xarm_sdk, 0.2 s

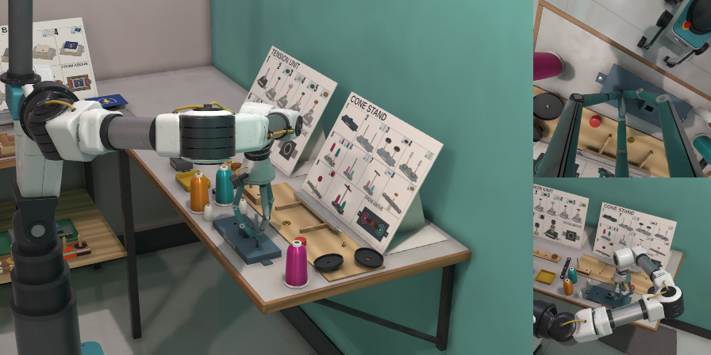R 489 -235 51, 0 0 -100, -2 100 0, 2, tips 0 -8 198, 7 4 199, -5 2 198. Base. Camera -185 -1948 1037, 34 84 -41, 93 -38 0
arm.set_servo_cartesian([489.3, -235.1, 50.6, 179.9, -0.1, -179.1])
arm.set_gripper_position(7)
arm.move_thumb(0.0, -8.2, 198.3)
arm.move_index(6.8, 3.6, 198.8)
arm.move_middle(-5.1, 2.1, 198.2)
base.move(0.0, 0.0, 0.0)

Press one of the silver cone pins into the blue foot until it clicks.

arm.set_servo_cartesian([489.2, -235.7, 42.4, 180.0, -0.1, -179.1])
arm.set_gripper_position(121)
arm.move_thumb(0.0, 10.9, 190.9)
arm.move_index(-18.9, -11.7, 185.4)
arm.move_middle(19.3, -11.4, 185.5)
base.move(0.0, 0.1, 0.0)
